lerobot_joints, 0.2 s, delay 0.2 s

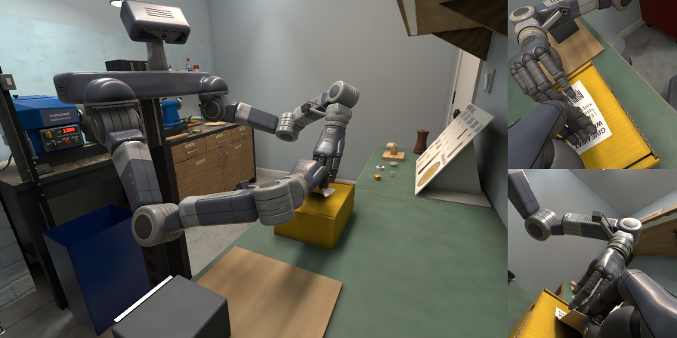R joints 17 48 -27 61 103 -83 -75, 554 -5 123, 1 73 -68, 1 68 73, 0, tips 15 40 123, 22 51 126, 4 52 124, -13 49 121, -28 49 109. L joints 20 76 -52 59 82 -102 -53, 549 107 118, -9 18 -98, 0 98 18, 56, tips 15 -11 124, 21 -82 125, 4 -82 125, -13 -82 122, -28 -85 109. Torso joints 531. Base. Camera 764 -605 388, -51 80 -32, 85 52 -6
{"right_j1.pos": 16.6, "right_j2.pos": 48.4, "right_j3.pos": -27.4, "right_j4.pos": 60.6, "right_j5.pos": 103.0, "right_j6.pos": -83.3, "right_j7.pos": -74.5, "right_grip.pos": 0, "right_thumb_x.pos": 15.4, "right_thumb_y.pos": 40.2, "right_thumb_z.pos": 123.3, "right_index_x.pos": 21.6, "right_index_y.pos": 50.8, "right_index_z.pos": 125.6, "right_middle_x.pos": 4.2, "right_middle_y.pos": 51.8, "right_middle_z.pos": 124.2, "right_ring_x.pos": -12.7, "right_ring_y.pos": 49.2, "right_ring_z.pos": 120.7, "right_little_x.pos": -27.7, "right_little_y.pos": 49.3, "right_little_z.pos": 109.4, "left_j1.pos": 19.9, "left_j2.pos": 75.6, "left_j3.pos": -51.9, "left_j4.pos": 59.5, "left_j5.pos": 82.1, "left_j6.pos": -102.2, "left_j7.pos": -52.6, "left_grip.pos": 58, "left_thumb_x.pos": 14.9, "left_thumb_y.pos": -11.3, "left_thumb_z.pos": 124.4, "left_index_x.pos": 20.8, "left_index_y.pos": -82.1, "left_index_z.pos": 125.1, "left_middle_x.pos": 3.9, "left_middle_y.pos": -81.5, "left_middle_z.pos": 125.4, "left_ring_x.pos": -12.6, "left_ring_y.pos": -82.2, "left_ring_z.pos": 121.7, "left_little_x.pos": -27.6, "left_little_y.pos": -84.9, "left_little_z.pos": 108.9, "t1.pos": 530.6, "forward.pos": 0.0, "left.pos": 0.0, "turn_left.pos": 0.0}

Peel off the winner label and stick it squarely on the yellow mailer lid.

{"right_j1.pos": 16.5, "right_j2.pos": 48.5, "right_j3.pos": -27.4, "right_j4.pos": 60.1, "right_j5.pos": 103.0, "right_j6.pos": -83.4, "right_j7.pos": -74.8, "right_grip.pos": 0, "right_thumb_x.pos": 17.1, "right_thumb_y.pos": 49.7, "right_thumb_z.pos": 119.9, "right_index_x.pos": 20.3, "right_index_y.pos": 43.5, "right_index_z.pos": 122.0, "right_middle_x.pos": 4.5, "right_middle_y.pos": 47.8, "right_middle_z.pos": 122.1, "right_ring_x.pos": -12.7, "right_ring_y.pos": 49.2, "right_ring_z.pos": 120.7, "right_little_x.pos": -27.8, "right_little_y.pos": 49.7, "right_little_z.pos": 109.4, "left_j1.pos": 20.1, "left_j2.pos": 73.4, "left_j3.pos": -52.5, "left_j4.pos": 59.8, "left_j5.pos": 80.8, "left_j6.pos": -100.6, "left_j7.pos": -53.5, "left_grip.pos": 58, "left_thumb_x.pos": 14.9, "left_thumb_y.pos": -11.3, "left_thumb_z.pos": 124.4, "left_index_x.pos": 20.6, "left_index_y.pos": -81.5, "left_index_z.pos": 125.1, "left_middle_x.pos": 3.9, "left_middle_y.pos": -81.6, "left_middle_z.pos": 125.4, "left_ring_x.pos": -12.6, "left_ring_y.pos": -81.8, "left_ring_z.pos": 121.6, "left_little_x.pos": -28.0, "left_little_y.pos": -84.8, "left_little_z.pos": 109.4, "t1.pos": 530.6, "forward.pos": 0.0, "left.pos": -0.1, "turn_left.pos": 0.0}
